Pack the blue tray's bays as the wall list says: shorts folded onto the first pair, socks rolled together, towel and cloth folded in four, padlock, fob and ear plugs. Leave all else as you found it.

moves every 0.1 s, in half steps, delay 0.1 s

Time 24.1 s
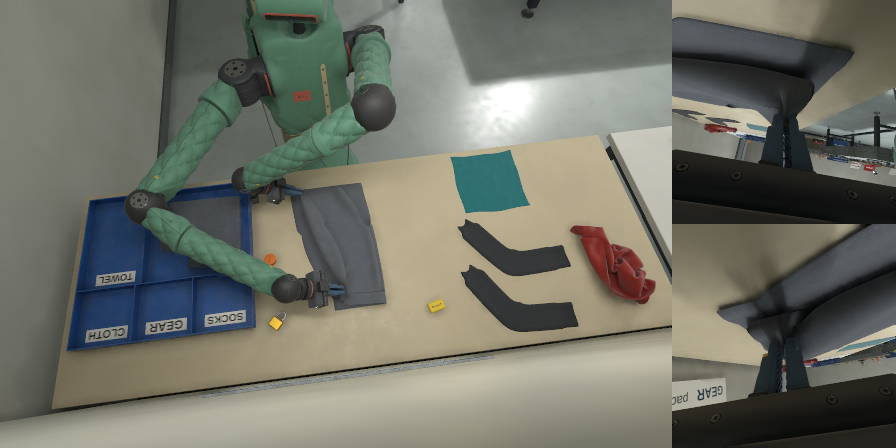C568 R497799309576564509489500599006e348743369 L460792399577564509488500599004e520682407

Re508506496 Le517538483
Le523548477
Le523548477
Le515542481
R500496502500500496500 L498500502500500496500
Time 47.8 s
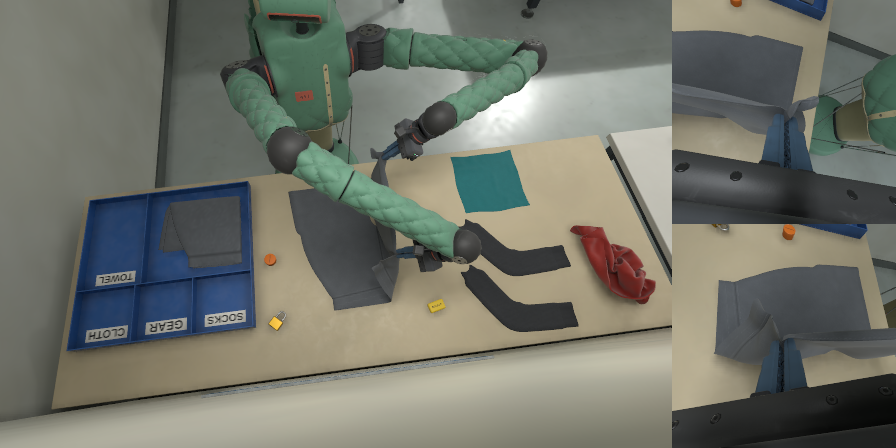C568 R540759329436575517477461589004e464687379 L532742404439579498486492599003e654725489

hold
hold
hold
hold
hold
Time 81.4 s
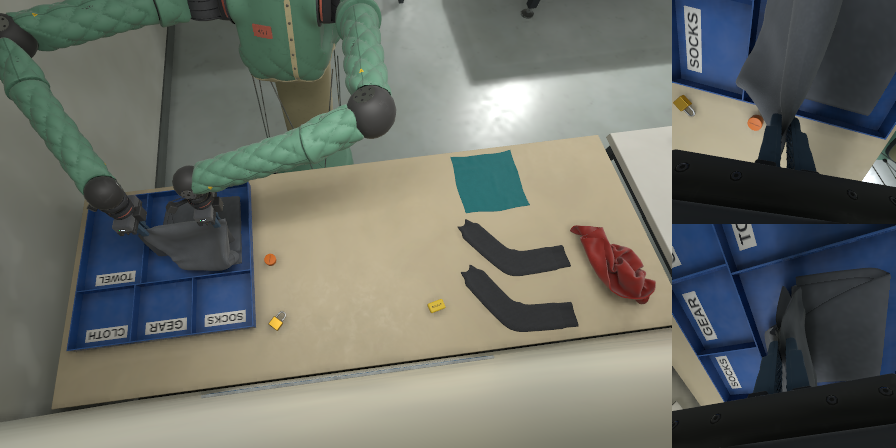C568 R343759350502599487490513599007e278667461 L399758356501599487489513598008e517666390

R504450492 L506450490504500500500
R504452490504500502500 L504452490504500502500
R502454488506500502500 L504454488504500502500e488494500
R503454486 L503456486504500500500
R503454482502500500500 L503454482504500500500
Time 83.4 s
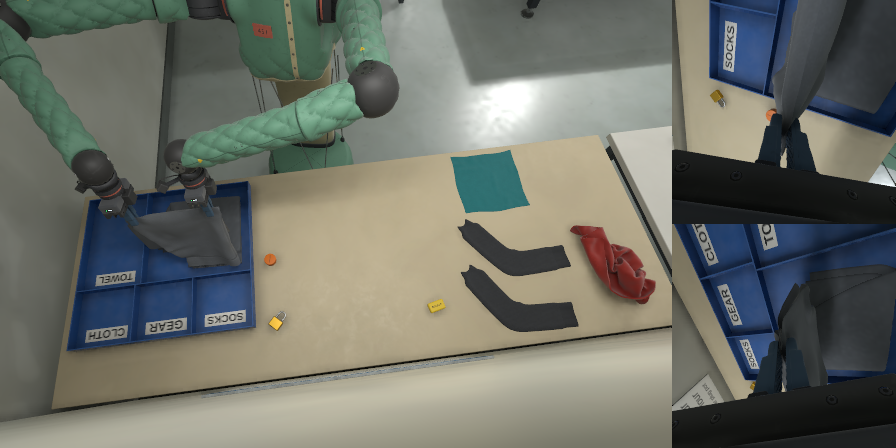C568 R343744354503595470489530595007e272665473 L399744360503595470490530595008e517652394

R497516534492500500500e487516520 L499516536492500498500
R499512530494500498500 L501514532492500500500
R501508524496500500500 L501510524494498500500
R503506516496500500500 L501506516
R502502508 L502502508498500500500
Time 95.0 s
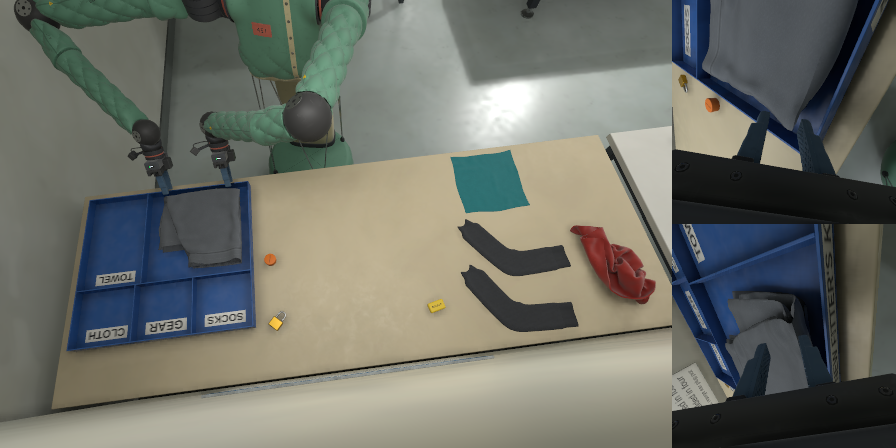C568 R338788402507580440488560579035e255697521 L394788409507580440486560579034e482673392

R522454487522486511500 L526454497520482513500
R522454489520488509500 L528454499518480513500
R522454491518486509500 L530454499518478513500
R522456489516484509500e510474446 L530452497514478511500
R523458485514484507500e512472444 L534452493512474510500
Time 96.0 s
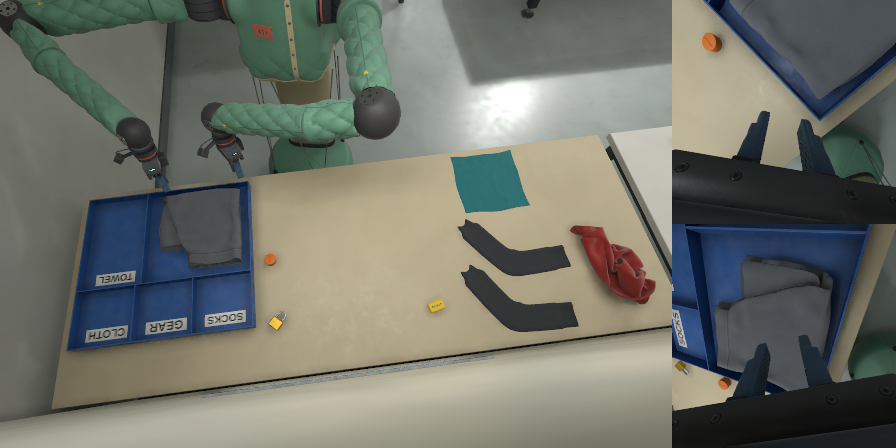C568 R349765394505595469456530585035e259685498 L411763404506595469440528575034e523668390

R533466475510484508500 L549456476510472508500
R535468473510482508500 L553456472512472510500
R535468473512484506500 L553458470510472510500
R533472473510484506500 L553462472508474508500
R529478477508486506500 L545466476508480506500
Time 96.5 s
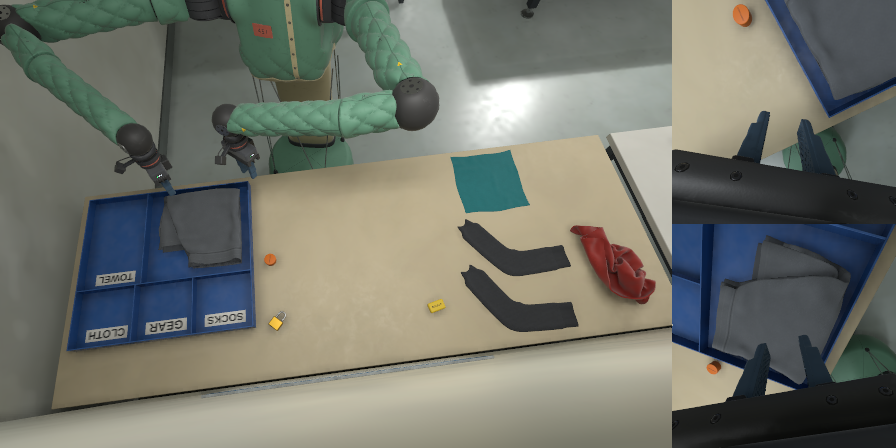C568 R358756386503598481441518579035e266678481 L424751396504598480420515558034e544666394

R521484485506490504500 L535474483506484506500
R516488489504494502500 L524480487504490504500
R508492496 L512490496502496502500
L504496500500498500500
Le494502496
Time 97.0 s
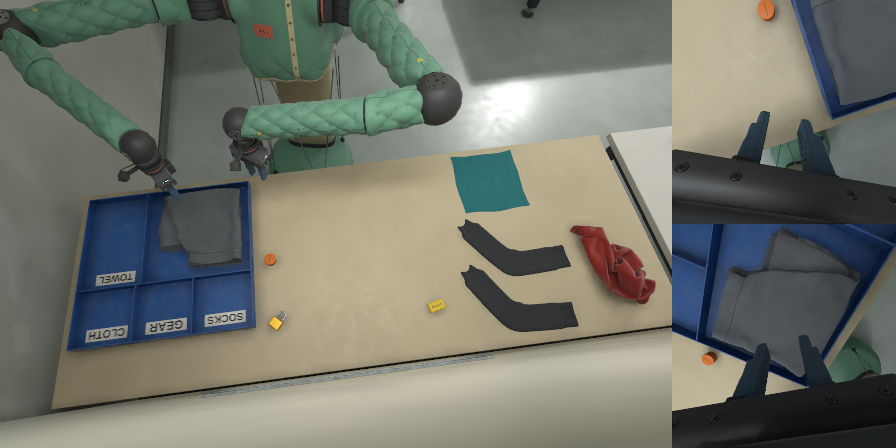C568 R363753381502599486434512575035e270674473 L433746391501599486413508548034e555666398

hold
hold
hold
hold
B500501500
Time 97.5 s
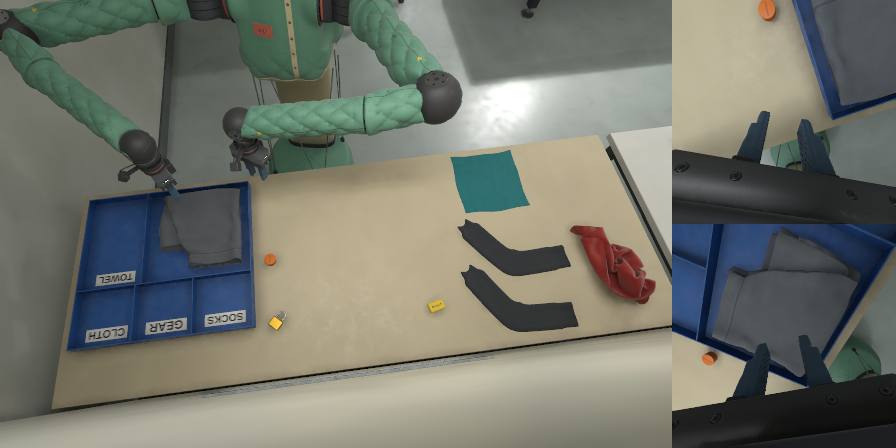C568 R363753381502599486434512575035e270674473 L433746391502599486412508547034e555666398

B500506501
B501514502
B502521504
B502528506
L508498502 B503535507
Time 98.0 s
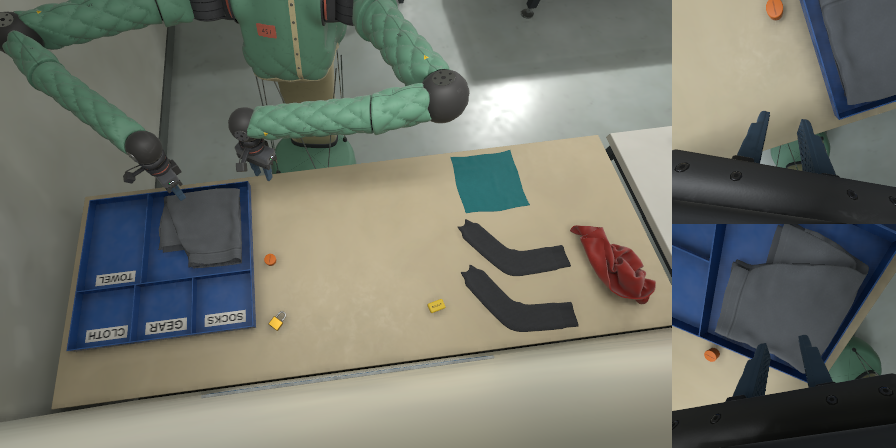C568 R369753380502599486434512574035e277674470 L439746390502599486412509547034e563666398

B504541508
B504547510
B504552511
R504496502 B504555512
B504561513
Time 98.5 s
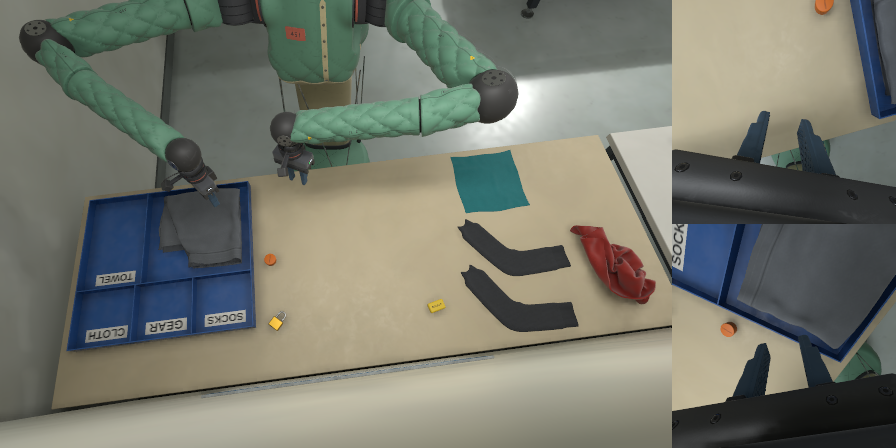C568 R399753373502599486431512572035e302674460 L468746386502599486410508544034e591666398

B505565514
B505568515
B505569515
B505570515
B505570514
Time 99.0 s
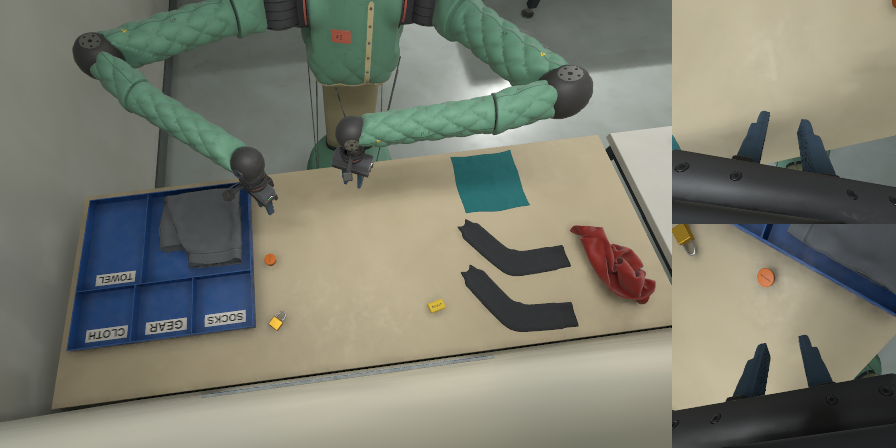C568 R444753365503599486428512568035e343674447 L512746382503599486408508539034e634666400

B506570514
B505567515
B505564514
B505562513
B504560513
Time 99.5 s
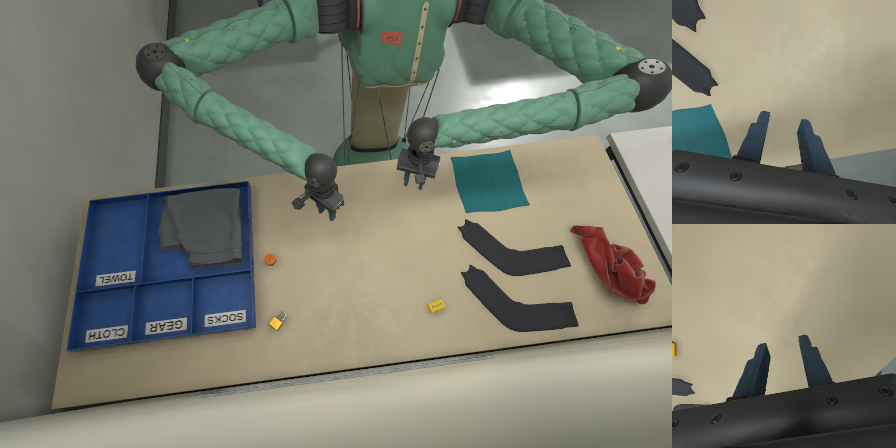C568 R491753359504599486424512564035e385674436 L558746379504599486406508534034e678666404

B504555512
B504551510
B504545509
B503538508
B502532507
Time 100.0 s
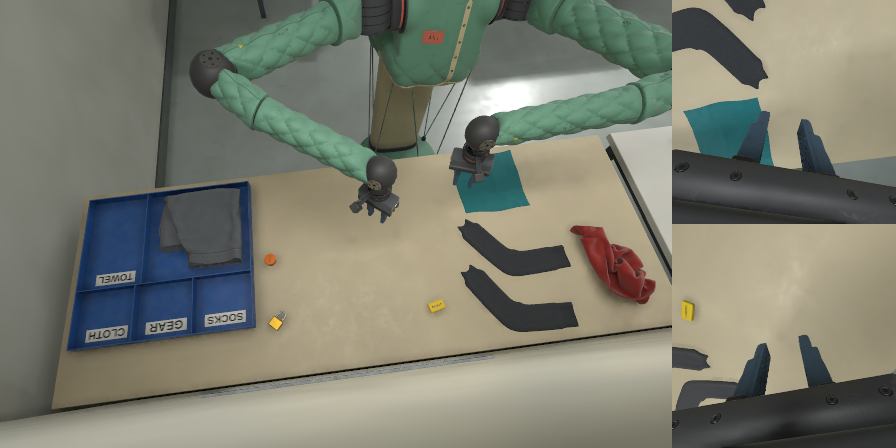C568 R528753356504599486421512561035e419674429 L594746380504599486405508530034e713665409

B502525505
B502518504
B501510502
hold
hold
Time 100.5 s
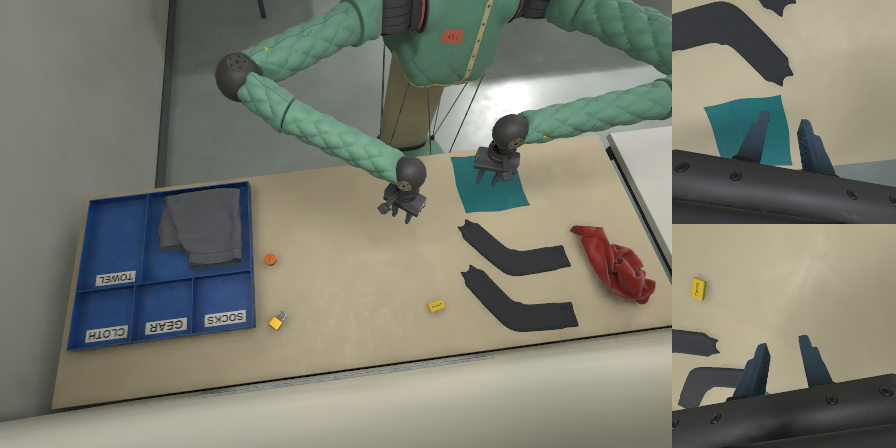C568 R544753355505599487420512559035e433674426 L610746380504599486404508528034e728665412

R500498502500500500510 L502498502500498500510
R516504495500502500500 L520498503500494502500
R536512489502504500500 L544498504500486502500
R555520482502508502500 L570496503500476504500
R567526476504510502500 L584496505500470506500e564512544
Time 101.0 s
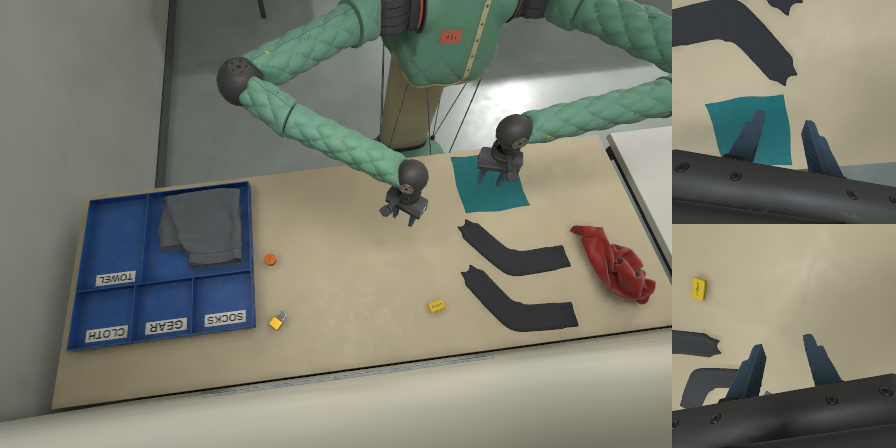C568 R546755354505599487421512561045e437674422 L613746380505599487403508523044e732666414

R569530473504510502500 L588498507500468506500e566510550
R567532472504510500500 L586496505500468504500e564510552
R565532474504510500500 L584496505500468504500
R565530474502510500500e574514439 L584498507500468504500
R567530474502510500500e578512441 L586498507500468504500
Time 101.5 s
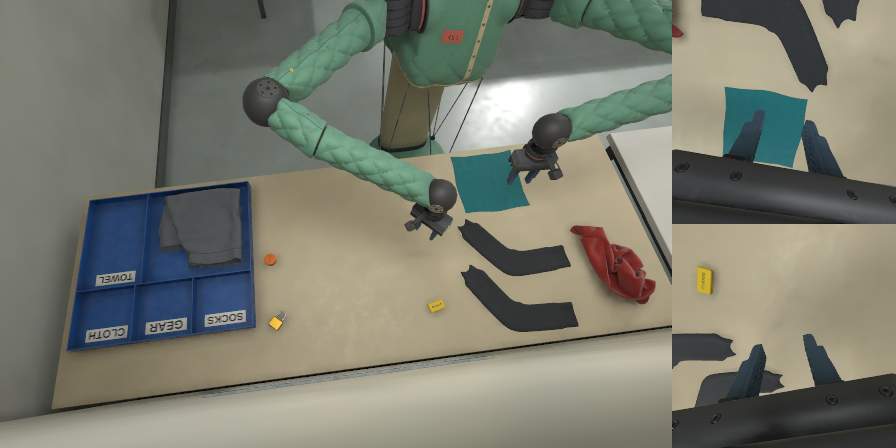C568 R565764346502600491428508569045e454676405 L637745381503599488400503493044e752668430

R569530473504510500500 L588498505500466506500
R569530471504510500500 L588498505500466506500
R565532472502510502500 L586498505500468504500e548516560
R559528476502508502500 L576496505500472504500e536510553
R549522482502506500500 L562496504500476504500
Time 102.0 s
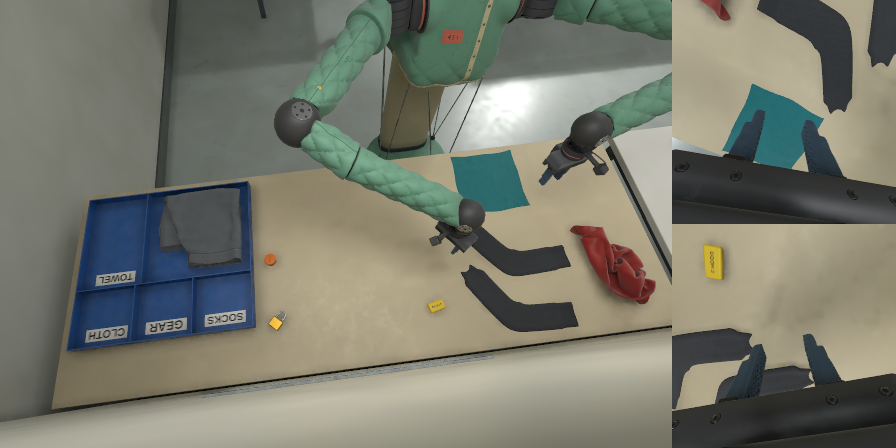C568 R583773337501600495435504576045e473679392 L661746382502599489407498462044e769672449

R534516487502506498500 L544496504500482502500
R522510489 L528496503500488500500
R510504496500502500500 L514496501500494500500
hold
hold
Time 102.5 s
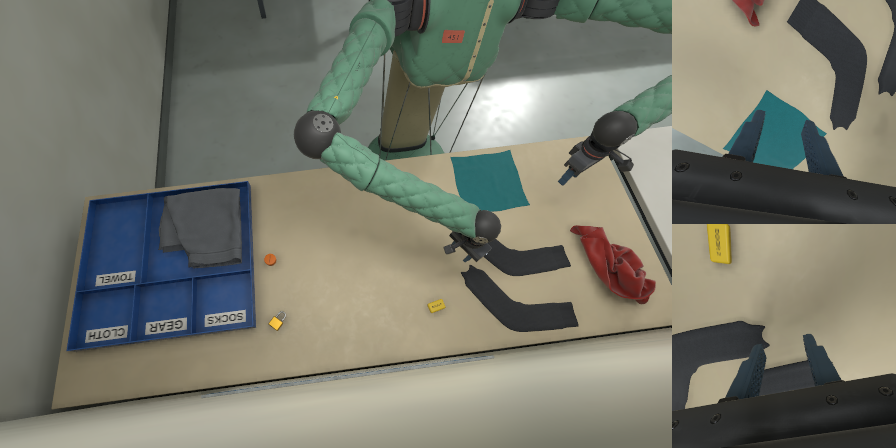C568 R593778334500600497438503579045e483683387 L673746382501599490414495448044e775675459

R498498502
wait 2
L496498502
L496498500
L496496500
L496496502
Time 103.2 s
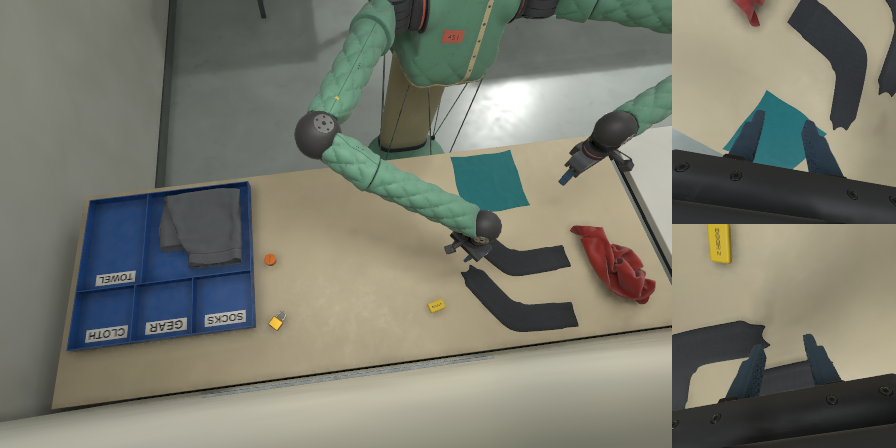C568 R593778334500600497438503579045e483683387 L673746382501599490414496448044e775675459

hold
hold
R504498498500500500497 L499498480500502500500
R510500496 L500500456500504498500
R516502491 L501506430500508498500e472498453
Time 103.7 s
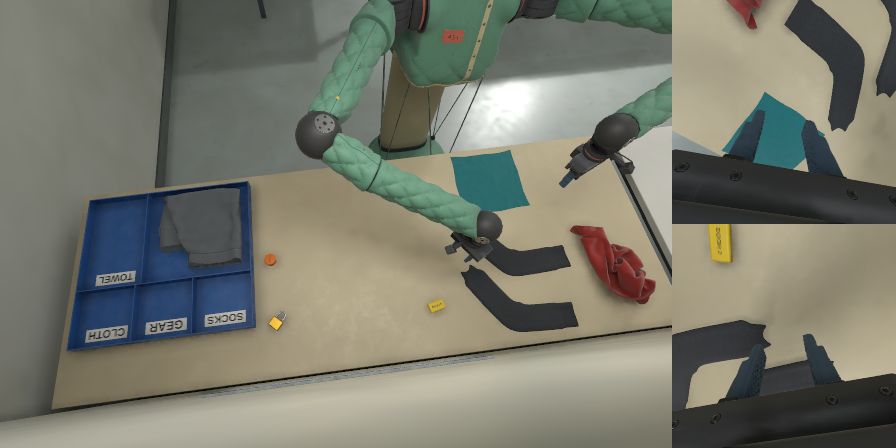C568 R594778333500600497438503579042e484683386 L673746378501599490414496449044e775675458

R518504487500502500500 L503512412498510498500e466502445
R519506485 L503516406498512498500e464510441
R522508489 L503518412498512498500e462516441
R522508489502502498500 L503520414498512498500e460512443
R520510491 L503526416498512498500e458520441
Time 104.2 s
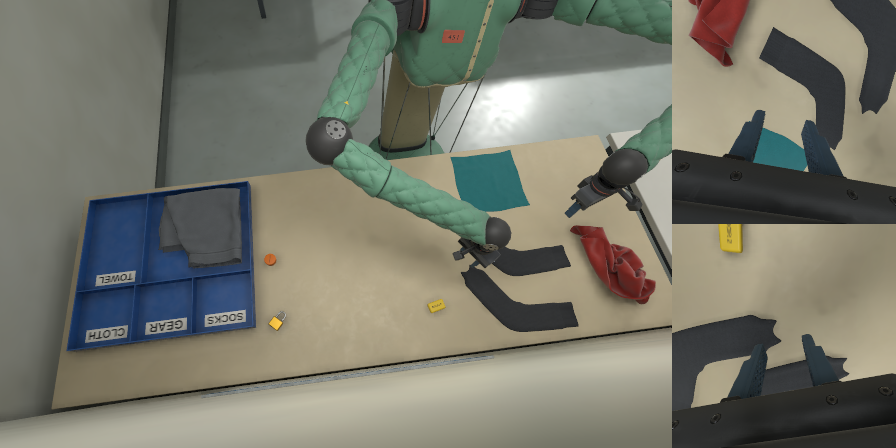C568 R600781329500600497439502579042e490684384 L675751354501599490409497458044e767675446

R518510489 L501526418496512498500e458522443
R518510489500500500500 L501530422496510498500e456524444
R518514489 L503534424498510498500e456526448
R518514489500502500500 L503536424498512498500e454528448
R516516489 L501538428498512498500e454532450
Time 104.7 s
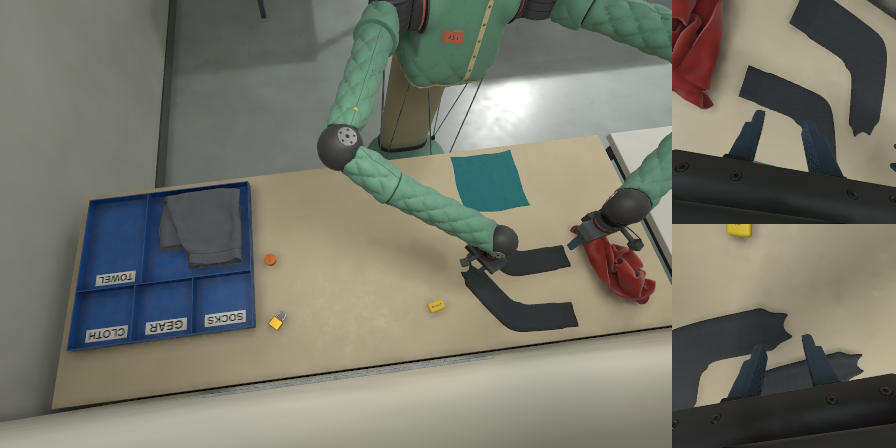C568 R605785326500600499440501580042e497688381 L676760331501599488405498469044e757679433

R516514489500502500500 L501538430496512498500e450536446
R516516491 L502540434496512498500e452536452
R514516489502500500500 L502542436498512498500e448536452
R514518489 L502544438498510498500
R514518489e540522489 L502548438498508498500
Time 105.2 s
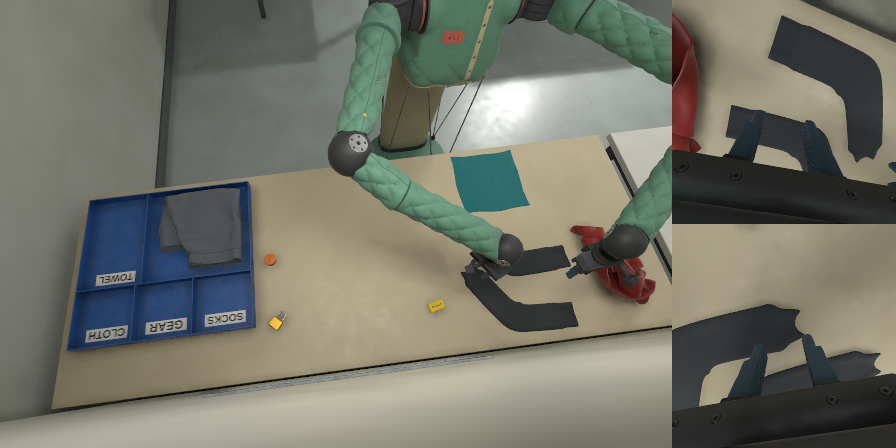C568 R610791322500600500441500580042e503691379 L677772311501599487402499480044e747686423

R512520490 L502552442498508498500
R512522490 L500560446498508498500
R512528492 L502568448498508498500e434560454
R512526492 L502570452498508498500e430556455
R510524494 L501566460498508498500
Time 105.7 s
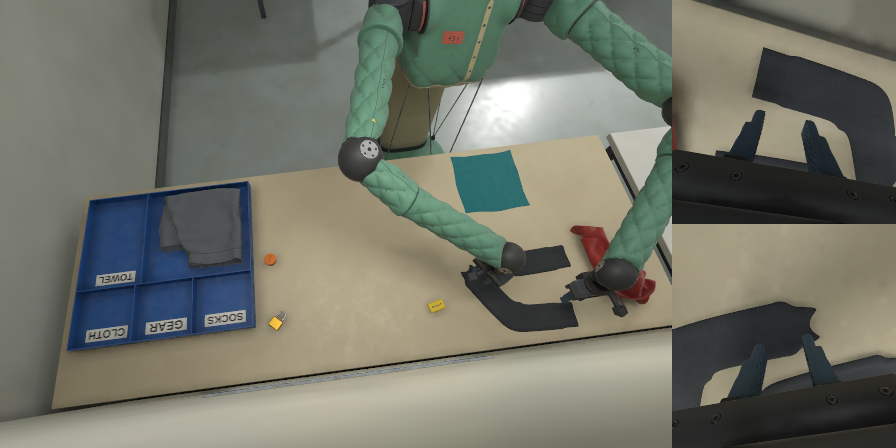C568 R614798319500600500440500580042e510695378 L678790295501599487401500487044e735697413

R506522496 L499558468498506498500
R504516496 L499544476500504500500
R502508496 L499528486500504500500
R500502500 L500512494
hold
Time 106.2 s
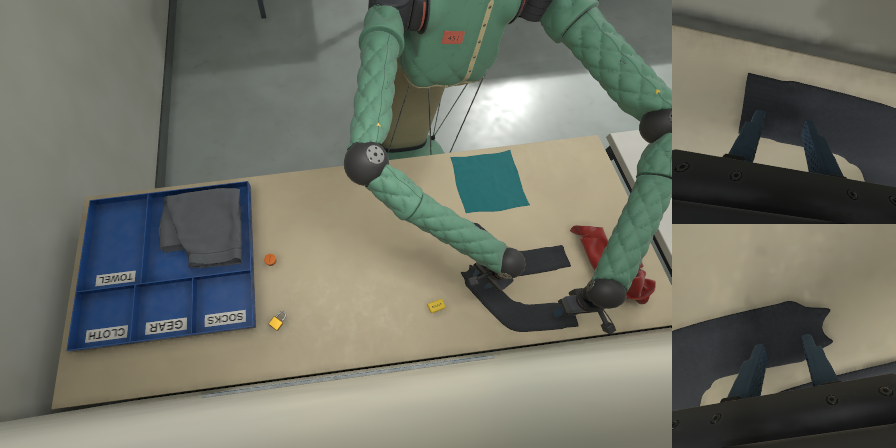C568 R616803317500600500440500580042e514699377 L679803288501599487400500492044e725707407

hold
R498498502
hold
hold
hold
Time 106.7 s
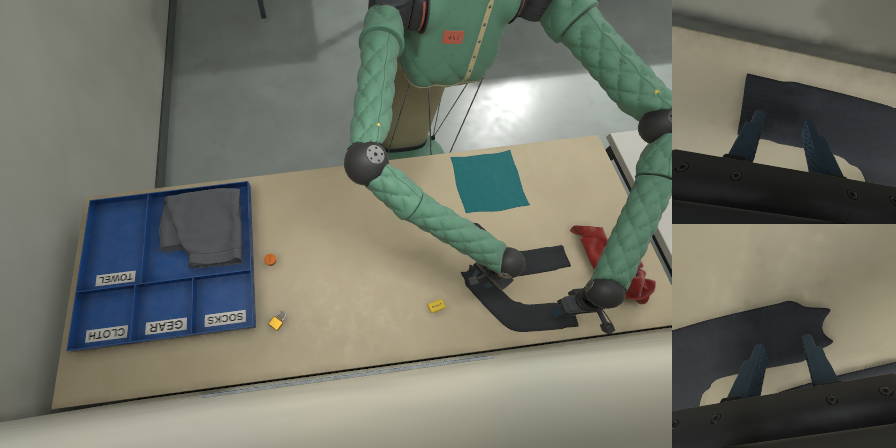C568 R616803317500600500440500580042e514699377 L678803287501599487400500492044e725707407

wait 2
R500506502 L498504502
R500516502500502500500 L500512500
R500520502 L500516498498500498500
R500518502 L502514496
R500516504 L500514498
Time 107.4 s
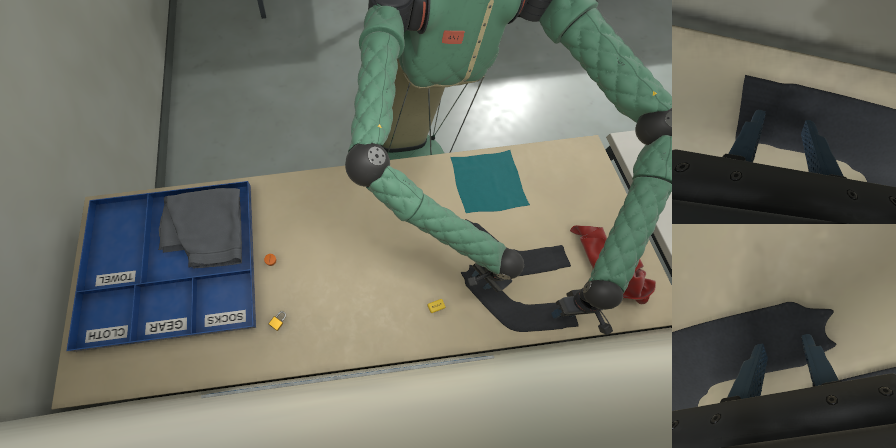C568 R616807317500600500441500581042e515701377 L679806287502599486400501493044e724709407

R500514504 L500514500
R498508504 L498508502
hold
L498498502500500500497
hold
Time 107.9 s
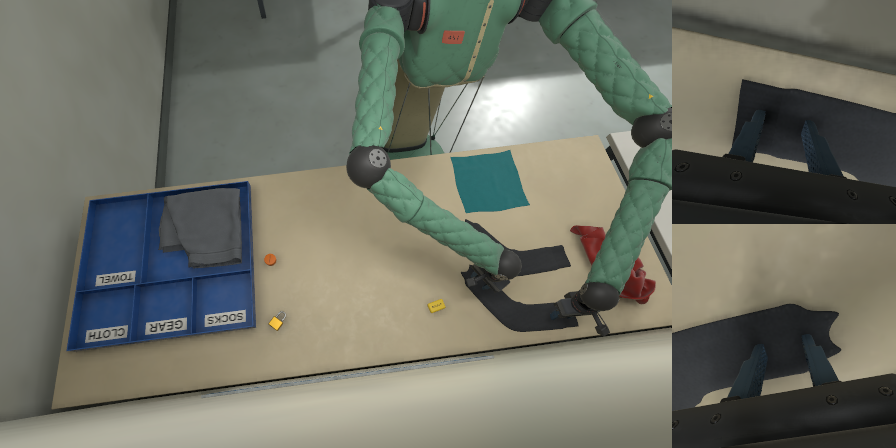C568 R616810317500600500441500581042e515703377 L679810286502599486400501492044e723711407

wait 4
L500500502
hold
hold
R500500502500500500497 L498500502500500498497
R498500502500500500496 L498500502500500498496
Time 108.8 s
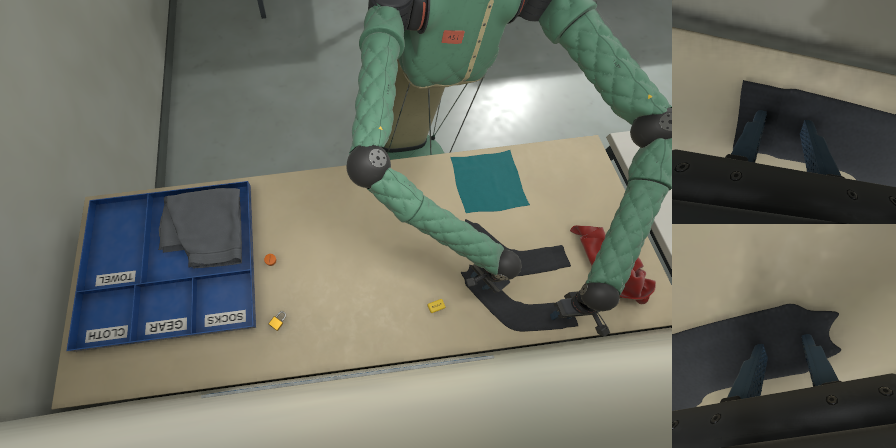C568 R616810317500600500441500581042e516703377 L679810286502599486400501492041e722712407

R498500502500500500508 L498500502500500500508
L500500502500500500497e472510487
R498500504500500500497 Le472512487
L498500502500500498497
hold
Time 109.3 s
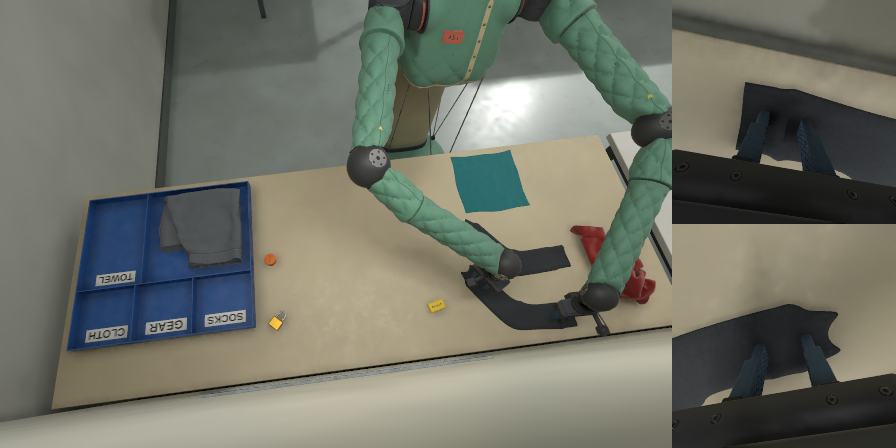C568 R616810317500600500441500581038e516703377 L679810286502599486400501492031e722711406

R498500502500500500497 L498500502500500500497
hold
R498500502500500500497 L500500504498500500497
hold
R498500504500500500497 L500500502500500498497
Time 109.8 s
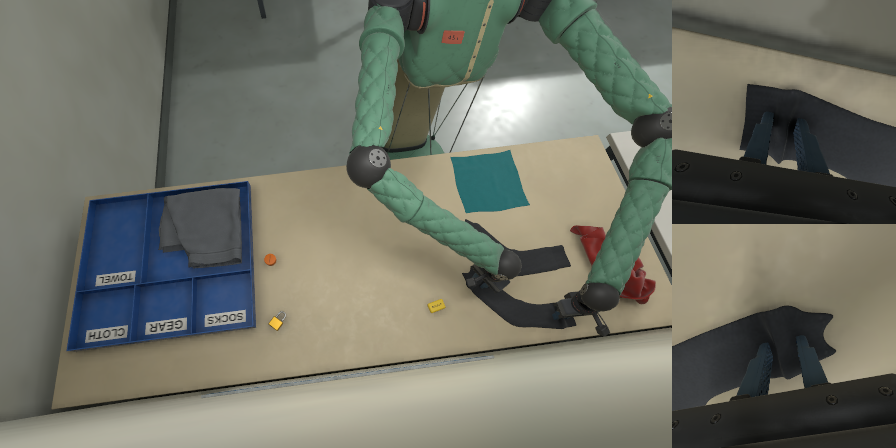C568 R616810317500600500441500581029e516703377 L679810286501599486400500492025e722711406

hold
R498500502500500500497 L498500502500500500497
hold
R498500502500500500497 L500500504500500498497
hold
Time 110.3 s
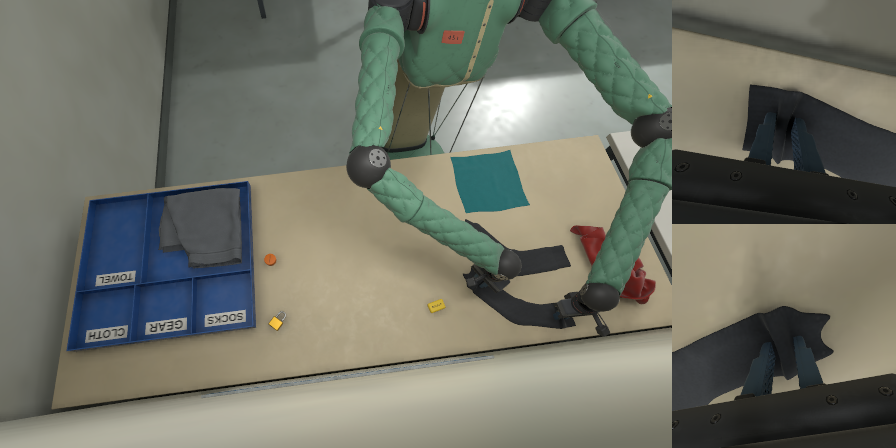C568 R616810317500600500441500581021e516703377 L679810286502599486400500492017e722711406

R498500504500500500497 L498500502500500500497
hold
R498500502500500500497 L500500504500500500497
hold
R498500502500500500497 L500500502500502498497
